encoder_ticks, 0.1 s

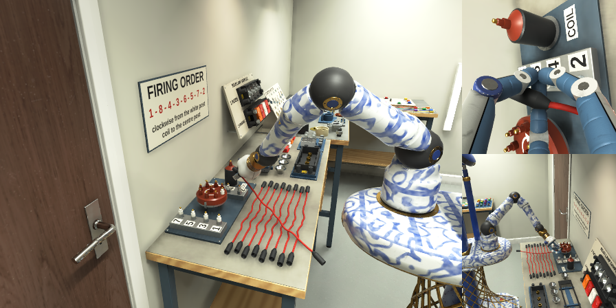R joints -41 53 -46 115 -116 12 4, 612 -115 113, 55 -57 -60, -34 50 -79, 1, tips 0 -9 147, 7 3 148, -7 4 148. Torso joints 579. Base. Camera 271 894 623, 32 -87 -37, -94 -34 -3
1585,2655,1529,3353,726,2189,2097,1,0,-9,147,7,3,148,-7,4,148,579,0,0,2048

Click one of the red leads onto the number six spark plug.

1587,2664,1416,3274,746,1926,2115,0,0,-3,144,-1,-1,143,2,-1,142,578,0,0,2048
